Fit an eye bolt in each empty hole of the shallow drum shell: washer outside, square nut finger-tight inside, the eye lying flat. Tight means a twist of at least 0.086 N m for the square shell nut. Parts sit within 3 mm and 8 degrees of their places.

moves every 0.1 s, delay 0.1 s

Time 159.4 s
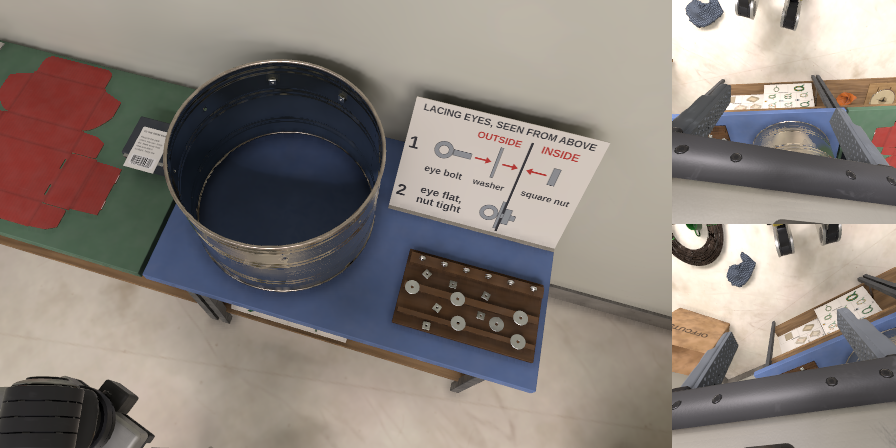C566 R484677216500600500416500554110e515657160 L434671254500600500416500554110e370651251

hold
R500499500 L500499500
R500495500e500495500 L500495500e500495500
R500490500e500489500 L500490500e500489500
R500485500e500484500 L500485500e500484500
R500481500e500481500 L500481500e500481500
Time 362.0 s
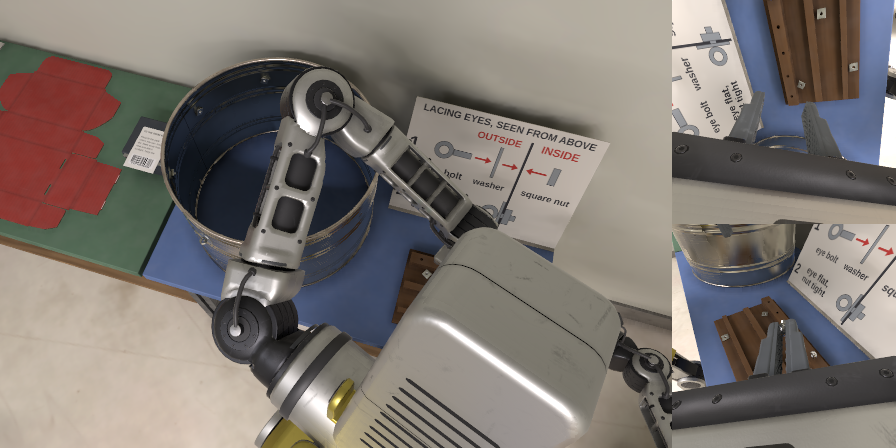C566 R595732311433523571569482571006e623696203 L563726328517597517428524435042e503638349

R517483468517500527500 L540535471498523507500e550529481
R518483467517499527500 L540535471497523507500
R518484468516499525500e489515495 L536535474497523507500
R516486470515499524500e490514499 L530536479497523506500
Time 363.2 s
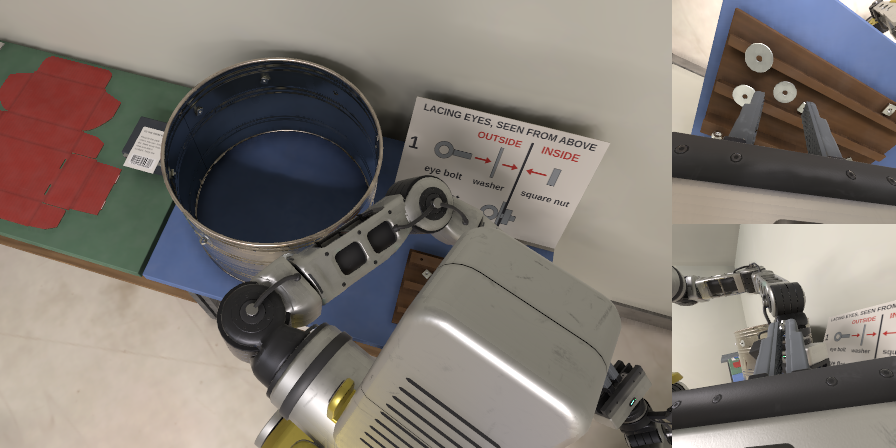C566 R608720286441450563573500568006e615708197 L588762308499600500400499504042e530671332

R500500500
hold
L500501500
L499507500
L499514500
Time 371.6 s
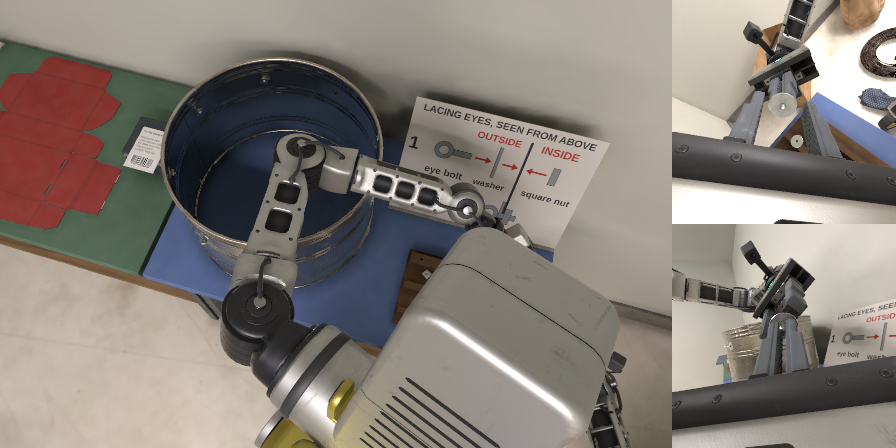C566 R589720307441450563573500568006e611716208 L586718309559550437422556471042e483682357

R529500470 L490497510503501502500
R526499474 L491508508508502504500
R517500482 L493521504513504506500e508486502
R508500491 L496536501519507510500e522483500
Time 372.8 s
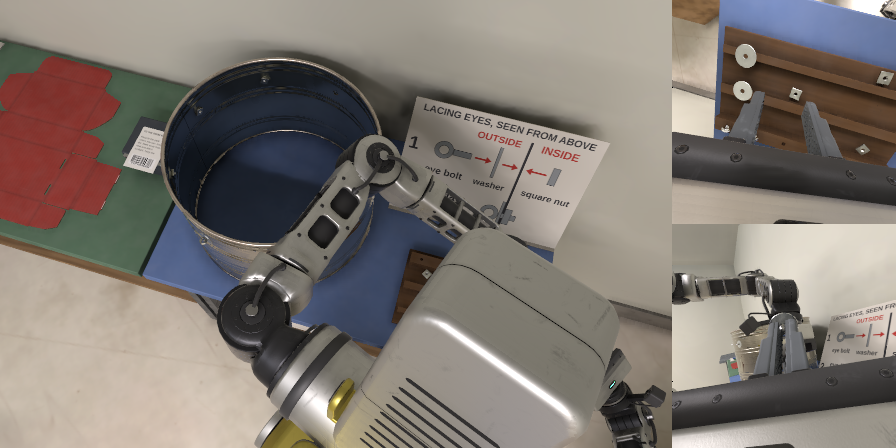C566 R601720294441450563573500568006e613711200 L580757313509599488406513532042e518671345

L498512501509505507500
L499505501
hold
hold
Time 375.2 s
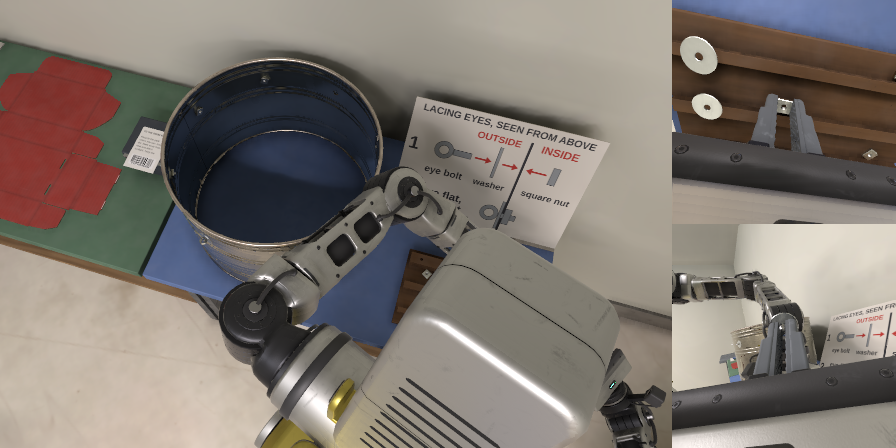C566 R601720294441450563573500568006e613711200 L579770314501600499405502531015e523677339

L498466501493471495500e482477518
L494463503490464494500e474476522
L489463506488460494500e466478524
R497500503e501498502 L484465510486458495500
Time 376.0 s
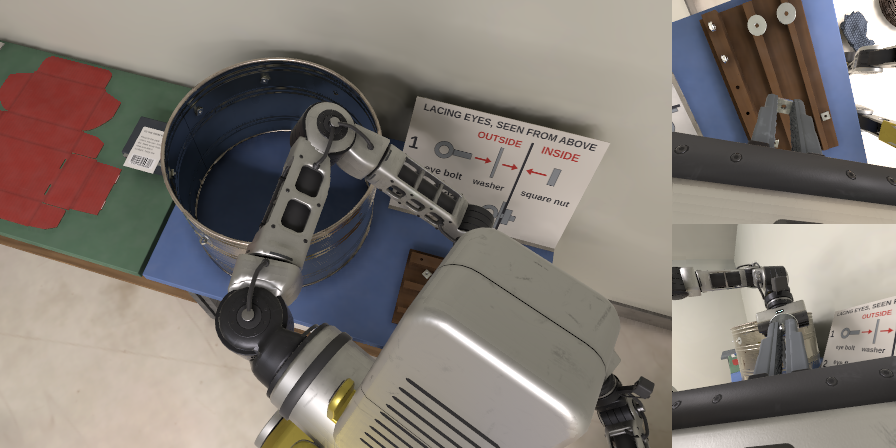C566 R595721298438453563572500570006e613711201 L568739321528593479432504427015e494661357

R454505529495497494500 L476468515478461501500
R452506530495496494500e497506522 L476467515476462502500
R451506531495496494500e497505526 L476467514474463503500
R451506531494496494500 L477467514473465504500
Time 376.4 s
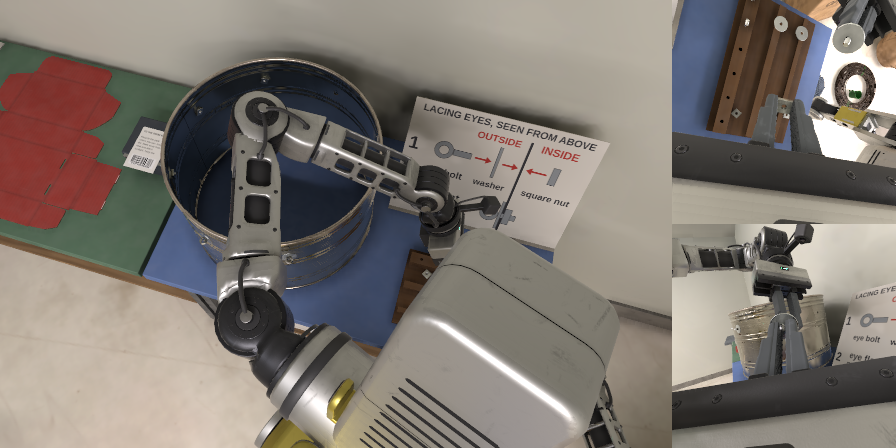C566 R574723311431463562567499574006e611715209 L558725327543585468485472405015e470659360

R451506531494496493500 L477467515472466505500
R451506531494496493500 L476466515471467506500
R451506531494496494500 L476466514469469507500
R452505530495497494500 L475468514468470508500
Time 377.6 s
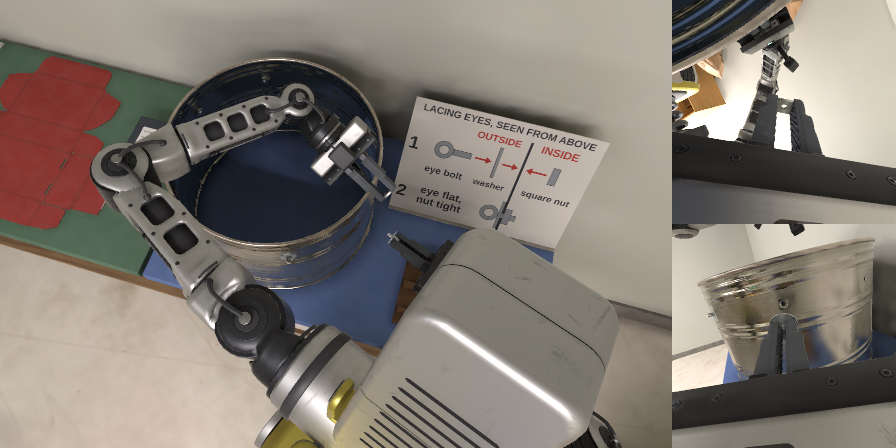C566 R528727342420486558559500581006e599717245 L520693350573540445568449553015e422663340

L466502518460486513500
L471509515459489514500
L478517512459491515500
R500500500 L485526509459492514500
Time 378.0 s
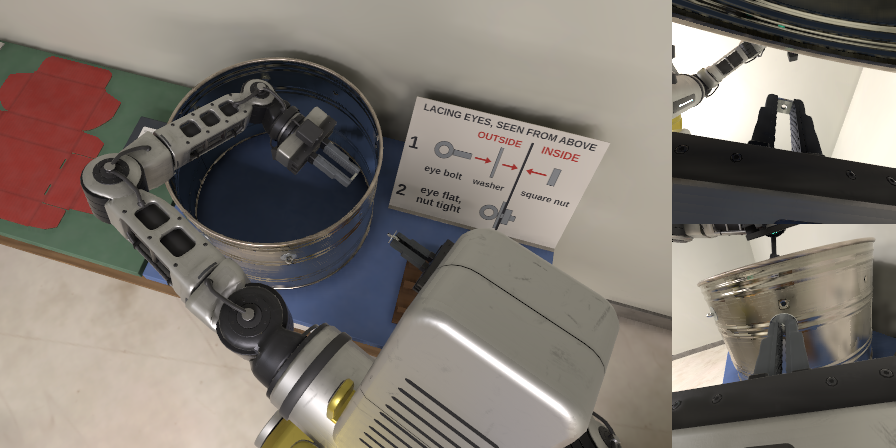C566 R528727342420486558559500581006e599717245 L506695358578521441559506581015e418665337

L491533506461494514500
L495538503466496512500e519505519
L498539502473497510500e523505521
L499536501482498507500e521511516
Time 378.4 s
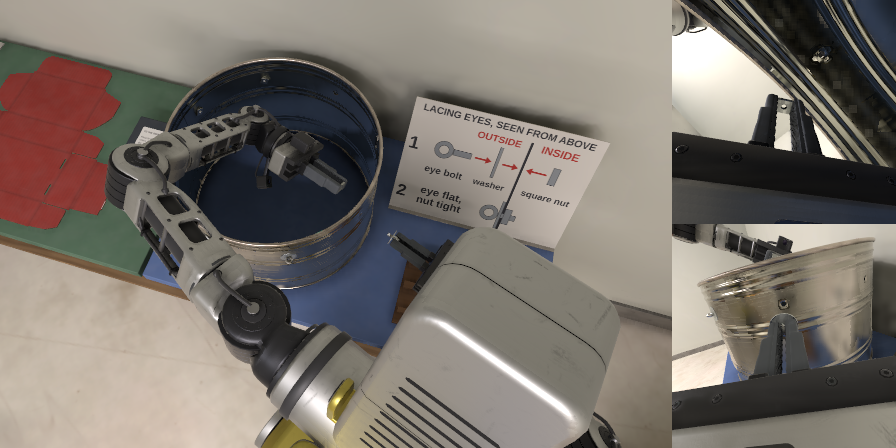C566 R528727342420486558559500581006e599717245 L502712360581503441544563564015e427667345

L500532500490500504500e517515511
L500525499495500501500
L500517500
L500510500
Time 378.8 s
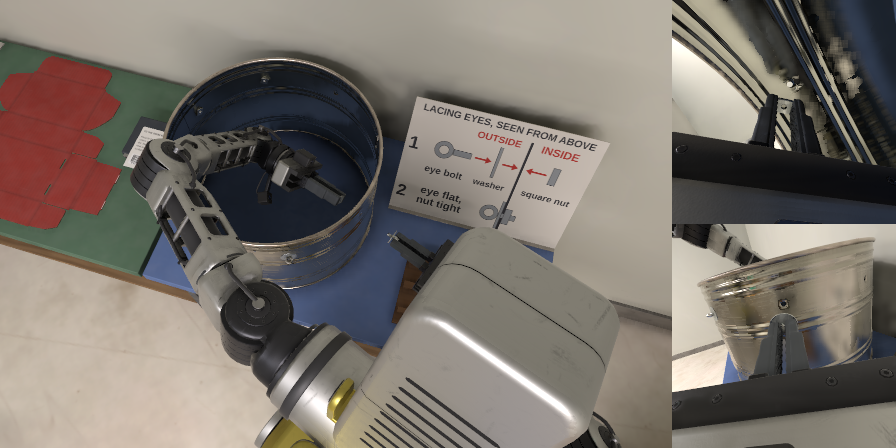C566 R528727342420486558559500581006e599717245 L502723360581499441542571557015e432672348

hold
hold
hold
R494499504499500498500 L503500498
R487498509498500497500 L507499495
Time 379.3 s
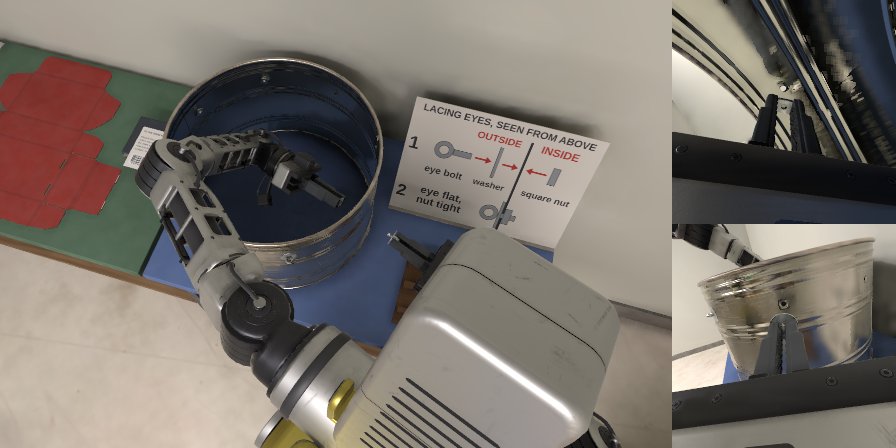C566 R528727342420486558559500581006e599717245 L502725360581500441542571557015e433673349

R481496513496500495500 L511499493
R478496516495500493500 L513499491
R480495514496500494500 L511499492
R485497510497501496500 L507499494
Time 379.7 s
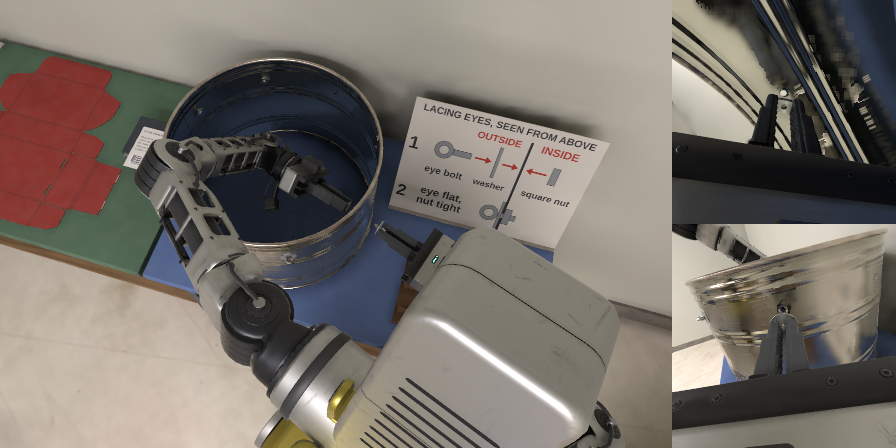C566 R519725348419496558558500581006e597712255 L507724357581499441542571557015e433673349

R492499505498500497500
L501500499
R501500500500500500500
hold
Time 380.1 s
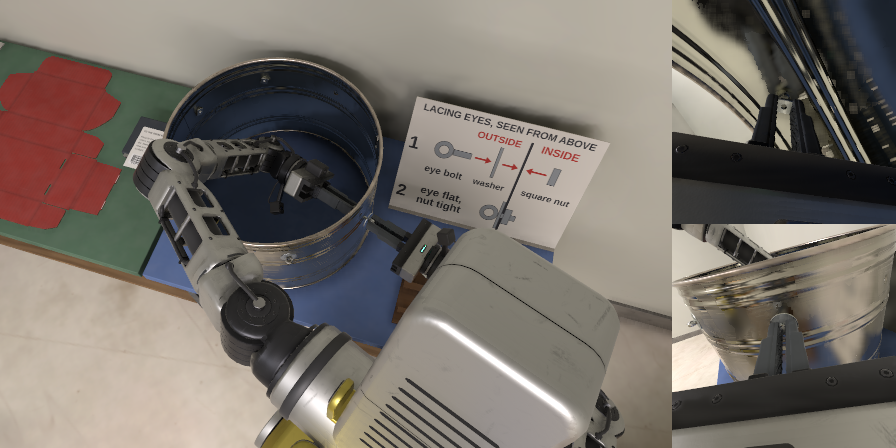C566 R516725350419501558558500581006e597710257 L508724356581500441542571557015e433673348

hold
hold
R499500500
R498500501
R496500502
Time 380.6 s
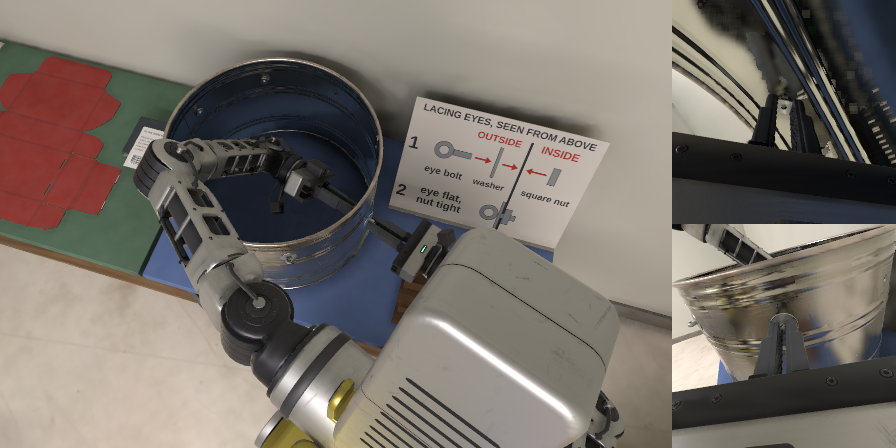C566 R516725350419500559559500581006e597710257 L508724356581500441542571557015e433673348

R495500503
R495500503
R496500503
R496500503
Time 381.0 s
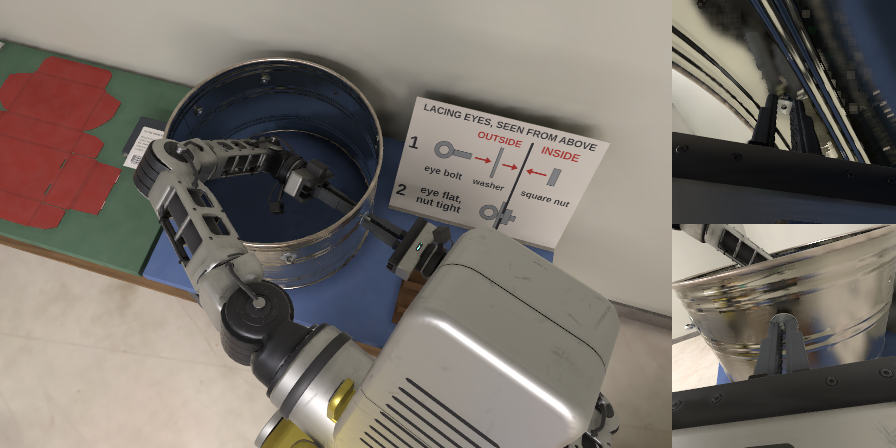C566 R514725352419500559559500581006e595710258 L508724356581500441542571557015e433673348

R495500503
R495500503
R495500503
R500500500
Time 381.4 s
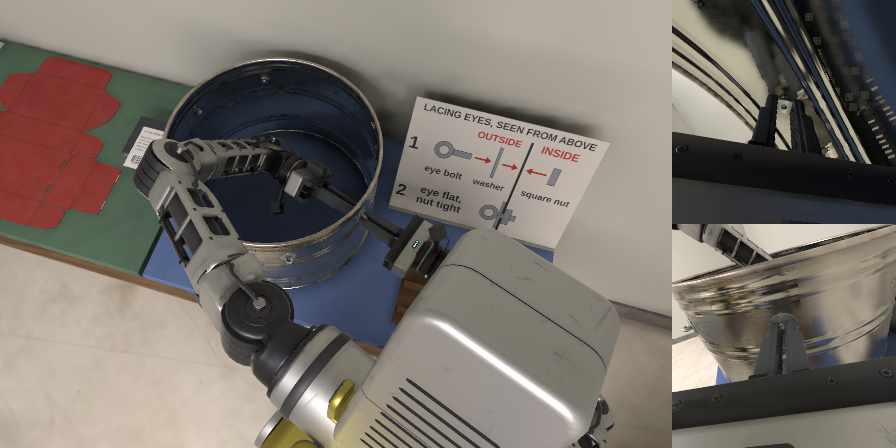C566 R513725353419500559559500581006e593711260 L509724355581500441542571557015e433673348

hold
hold
hold
hold
hold
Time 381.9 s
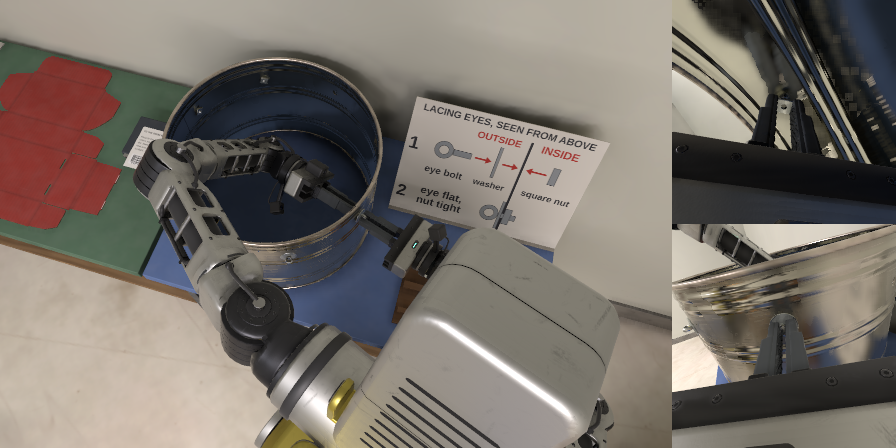C566 R513725353419500559559500581006e593711260 L508724356581500441542571557015e433673348

hold
L501500499
L501501499
L502501498
L503500498
L503500498
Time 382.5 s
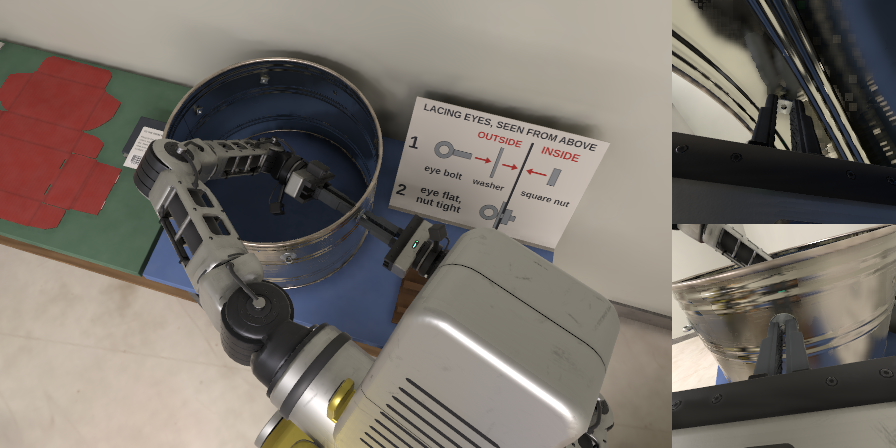C566 R513725353419500559559500581006e594711260 L509724355581499441542571557015e433673348

L503500498
L503500498
L503499498
L504499497
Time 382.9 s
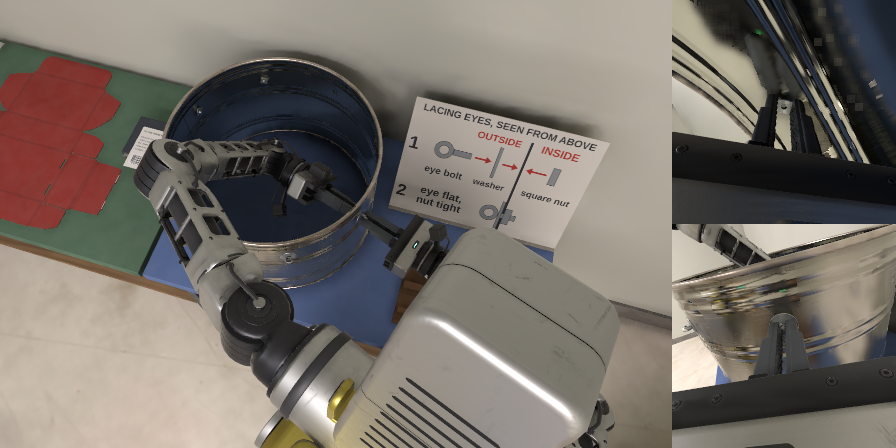C566 R513725353419500559559500581006e594711259 L510724354581500442542571557015e433673348

R500500500 L500500500500500500500
hold
hold
hold
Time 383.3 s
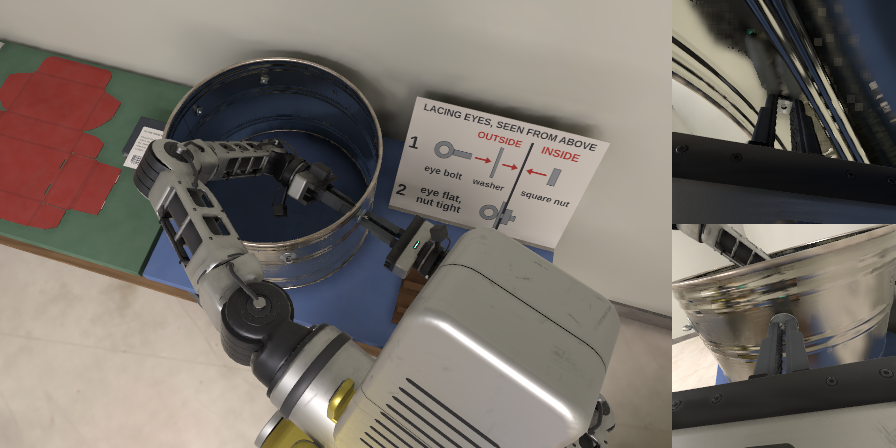C566 R513725352419500559559500581006e594711259 L510724354581500442541571557015e433673348

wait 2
R500500500497500502500 L500499500502501498500
R500500500481500514500 L500499500516501488500
R500500500463500526500 L501500499530500478500
R500500500455500531500 L501500499536500474500
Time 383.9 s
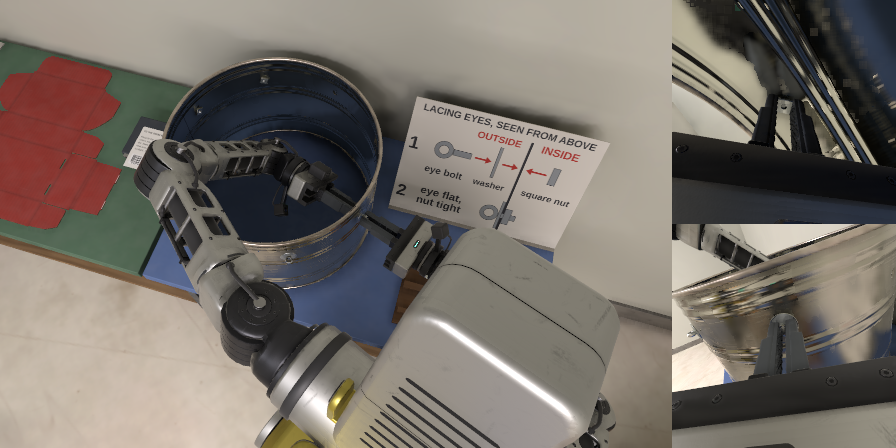C566 R513725352419500559558515580006e594710260 L510724354581500441547561564015e433673348

R499500500454500532500 L501500499537500474500
R499500500454500532500 L501500500538500473500
R499500500454500532500 L500499500538500473500
R499500501454500532500e504485509 L500499500538500474500
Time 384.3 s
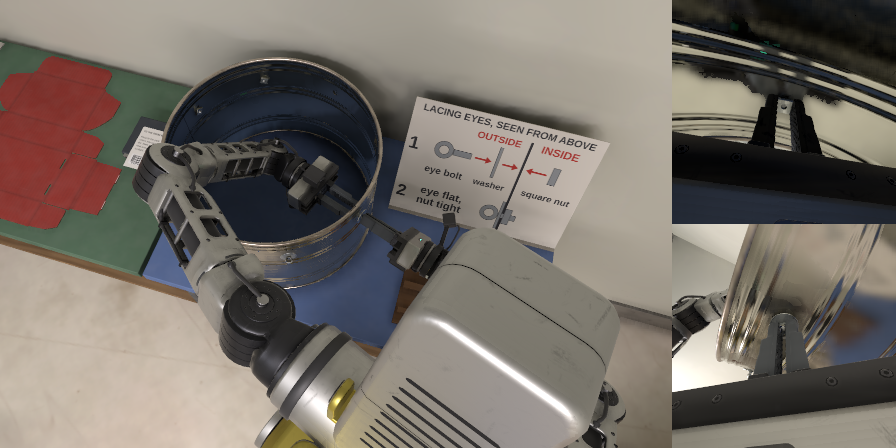C566 R513724352419500559526589536006e597704263 L510724354581500441558488580015e432675347

R499500501455500532500 L501499500538500473500e500499500
R500501501454500531500 L501500500537500473500
R500501500454500531500 L501500500537500473500
R499501500454500532500 L501499500538500473500
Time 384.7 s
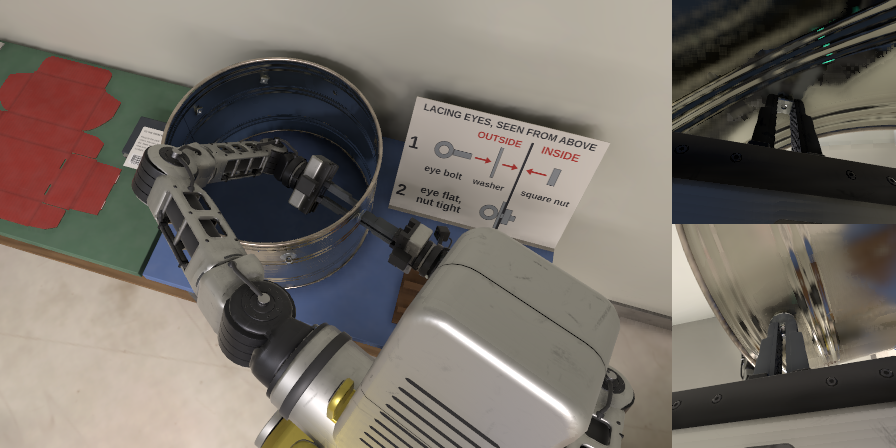C566 R513724352419500559478592469006e598698266 L510724355581500441540427555015e431675347

R499500501454500532500 L500499500538500473500
R499500501454500531500e500483510 L501499500537500473500
R500501501454500531500 L501499500537500473500
R499501500454500532500 L501499500538499473500
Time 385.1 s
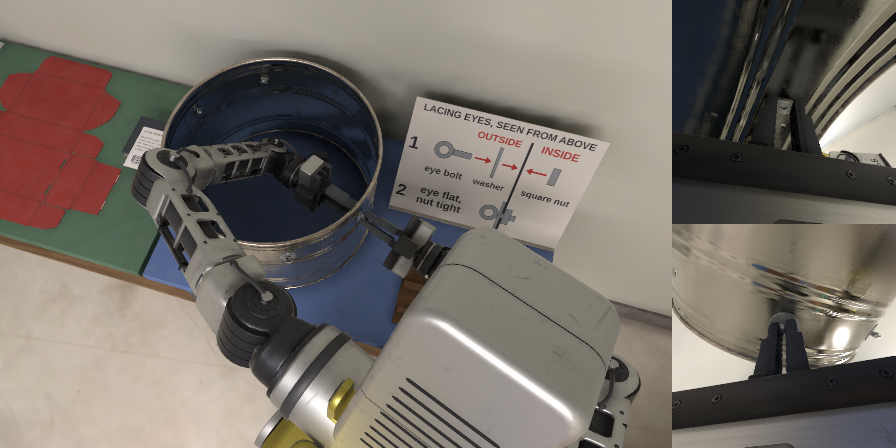C566 R513724353419500559446542427006e598694269 L510724355581500441508401510015e431676346

R499501500454500532500 L501499500538499473500
R499501500454499532500e496484510 L501498500537500473500e500499499
R499501500454499532500 L501499500537500473500
R499501500454500531500 L501499500538499473500
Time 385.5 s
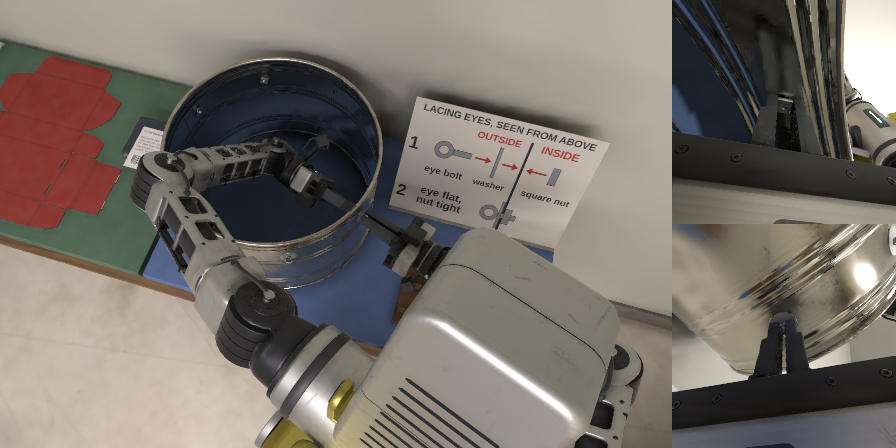C566 R513724353419499559447459426006e597688273 L510724354581500441468416456015e430677346

R498502500454500531500 L500499500538499473500
R498501500454499532500e494488508 L500499500537500473500
R499501500457499530500 L500499500535500475500
R500501498473500518500 L500499500522500484500
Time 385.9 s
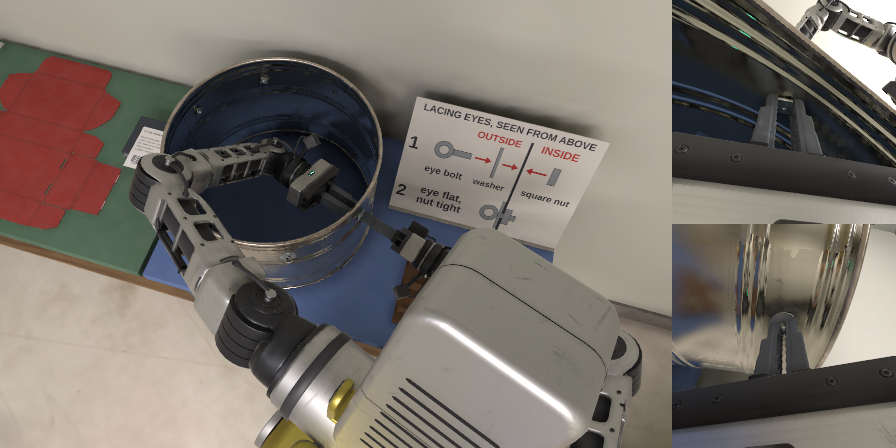C566 R513724353419500559483404476006e596683275 L510724354581500442444472422015e429678345

R502501497490500506500
L499499501
hold
hold
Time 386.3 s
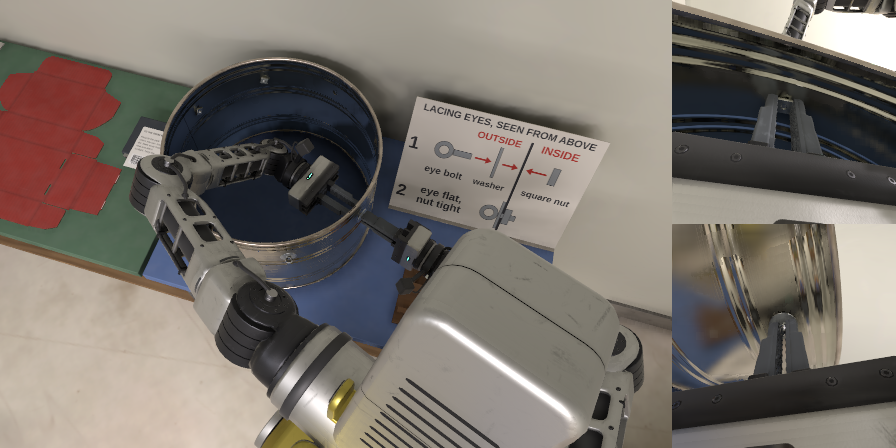C566 R513724353419500559501400501006e596682276 L511724354581500442442495419015e429678345

hold
L500500500500500500500
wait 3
L500500500500500500500
hold
hold
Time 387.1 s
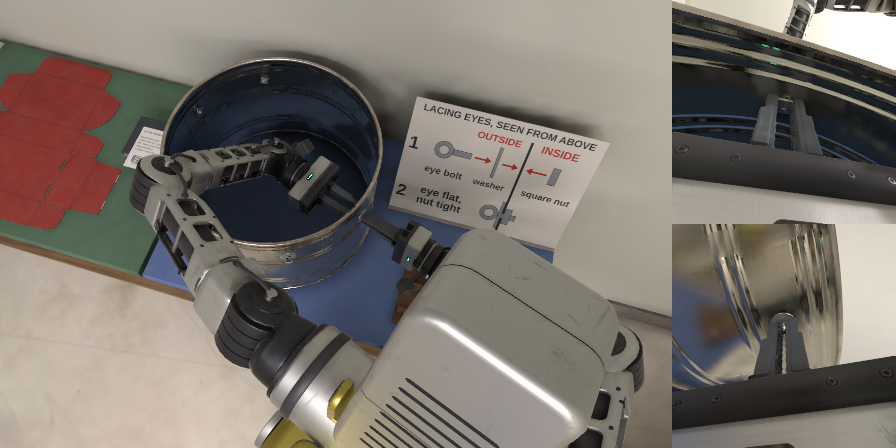C566 R514724352419500559500400500006e596682276 L511724354581500442442496419015e429678345

hold
R499501500 L499499501499500500515
R497501501 L498499502499499500513
R497501501 L498499502
R499500501504500498500 L499500501497500502500
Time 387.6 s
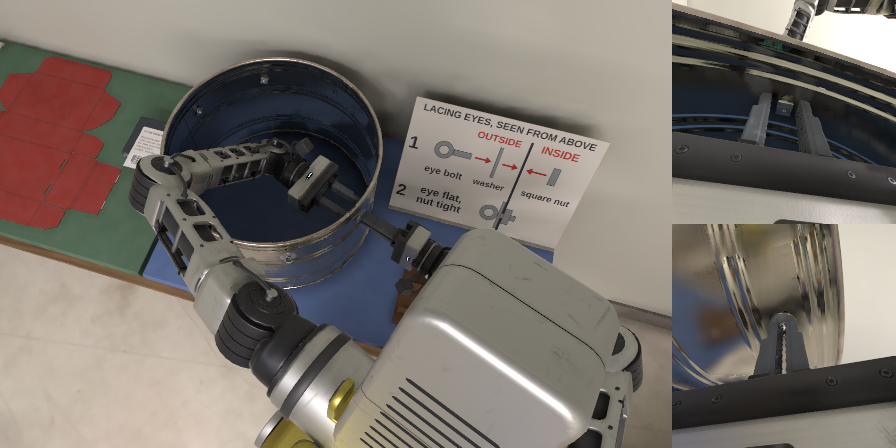C566 R513725353419500559500400500006e595682276 L510724355582500442442495418028e429678345

R500499501521500486500 L500500501480500514500
R500499500538500473500e503505497 L500501500463500526500
R500500500545500468500 L500501500455500531500
R500500500547500467500 L500500500454500532500
